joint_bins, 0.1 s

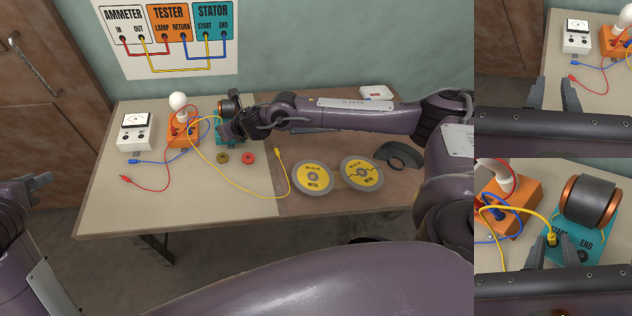R joints 68 56 -89 105 -28 -34 100, 609 -170 66, 70 19 -69, 27 -96 0, 24. L joints 8 -1 5 136 68 -105 99, 483 270 206, 74 -20 -64, -26 -97 1, 24. Torso joints 758. Base. Head -21 54. Camera 123 -27 598, 55 -21 -81, -36 -93 0

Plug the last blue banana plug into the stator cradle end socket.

129 131 129 132 126 127 130 55 128 128 128 128 128 128 128 55 128 128 128 128 128 128
